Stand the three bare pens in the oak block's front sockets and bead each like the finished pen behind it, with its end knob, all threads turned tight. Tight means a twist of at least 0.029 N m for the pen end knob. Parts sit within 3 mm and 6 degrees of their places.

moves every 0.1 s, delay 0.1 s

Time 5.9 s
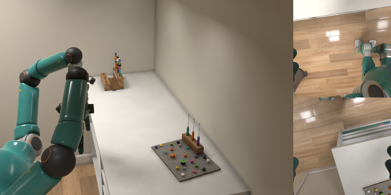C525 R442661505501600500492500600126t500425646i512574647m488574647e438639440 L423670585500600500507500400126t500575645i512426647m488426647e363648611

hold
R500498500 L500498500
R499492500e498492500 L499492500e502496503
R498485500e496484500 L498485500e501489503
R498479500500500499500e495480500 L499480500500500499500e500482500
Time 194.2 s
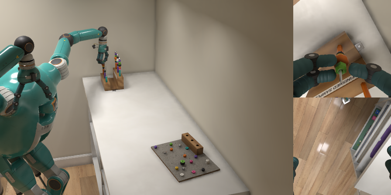C525 R383649556500600500571500571126t500425646i512574647m488574647e337628510 L420707828497600503540498592016t500518629i512484631m488484631e370649773

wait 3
L500498500t500501500i500499500m500499500
L500489500499500500500
L500478499498500499500
L502468494498502498500
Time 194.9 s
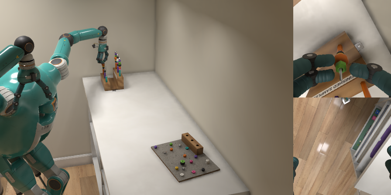C525 R383649556500600500571500571126t500425646i512574647m488574647e337628510 L420705828497600503540499592019t500519629i512482631m488483631e371648772

L505463486498504498500e497492497
L510471472499508499500e488495497
L515482459500511499500
L517487453501513500500
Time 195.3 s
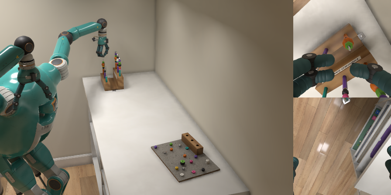C525 R383649556500600500571500571126t500425646i512574647m488574647e337628510 L423691821500600501546500589019t500519629i512482631m488482631e369645771

L518489452501513500500
L518490452500513500500e496499499
L518491451500513501500
L518495451500514501500
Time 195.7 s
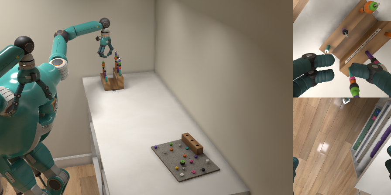C525 R383649556500600500571500571126t500425646i512574647m488574647e337628510 L431686800500600503562498578019t500519629i512482631m488482631e363643770

L518500451500514500500e506501501
L518506451500513500500e509503502
L518510452500513500500e512502502
L518513452501514501500e515501502
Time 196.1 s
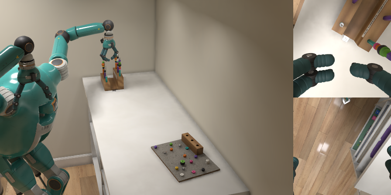C525 R383649556500600500571500571126t500425646i512574647m488574647e337628510 L439685779500600504577498564019t500519629i512482631m488482631e366643770

L517515453501513501500e518502502
L517516453500513500500
L516516454500513501500
L515515457500512501500
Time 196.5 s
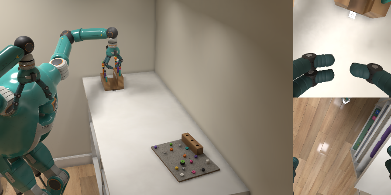C525 R383649556500600500571500571126t500425646i512574647m488574647e337628510 L446692758500600505588498547019t500519629i512482631m488482631e374643771

L514513462500510500500
L511510471500508500500
L507506481500506500500
L503503490
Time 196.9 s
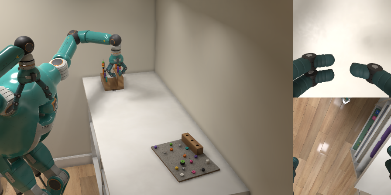C525 R383649556500600500571500571126t500425646i512574647m488574647e337628510 L452697741500600506595498532019t500519629i512482631m488482631e385642770

hold
hold
hold
hold
hold
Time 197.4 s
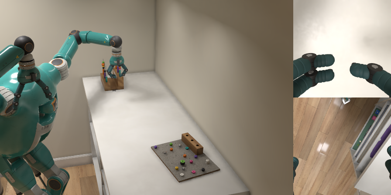C525 R383649556500600500571500571126t500425646i512574647m488574647e337628510 L453698739500600506595498530019t500519629i512482631m488482631e387642770

L500500501
hold
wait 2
B501499500
B503496500
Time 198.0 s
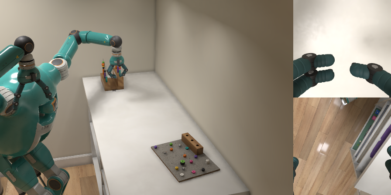C525 R383649556500600500571500571126t500425646i512574647m488574647e337628510 L453698739500600506595498530019t500519629i512482631m488482631e387642770

B506493500
B510489500
B513485500
B516482500
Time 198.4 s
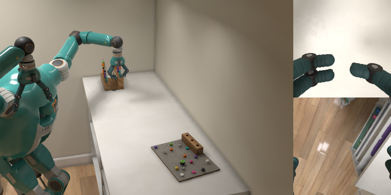C525 R385649551500600500571500571126t500425646i512574647m488574647e338628507 L455698735500600506595498530019t500519629i512482631m488482631e388642767

B518479500
B521475500
B523472500
B526470500
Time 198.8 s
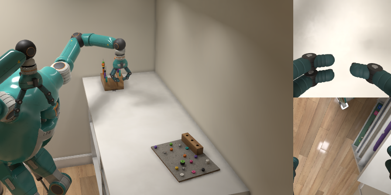C525 R390649540500600500571500571126t500425646i512574647m488574647e343628496 L460698723500600506595498530019t500519629i512482631m488482631e393642755

B528468499
B529466499
B530465500
B532463500
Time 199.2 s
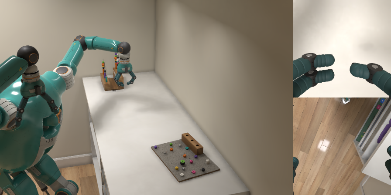C525 R397649522500600500571500570126t500425646i512574647m488574647e350628479 L468698705500600506595498530019t500519629i512482631m488482631e400642738

B532462500
B532462500
B533462500
B533462500
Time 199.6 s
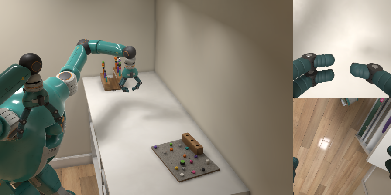C525 R406649502500600500571500571126t500425646i512574647m488574647e359628459 L476698685500600506595498530019t500519629i512482631m488482631e409642719

B532463500
B531464500
B530465499
B528467499
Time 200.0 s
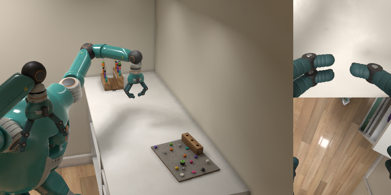C525 R415649482500600500571500570126t500425646i512574647m488574647e367628439 L485698665500600506595498530019t500519629i512482631m488482631e418642699

B526469500
B524472500
B522475500
B519478500
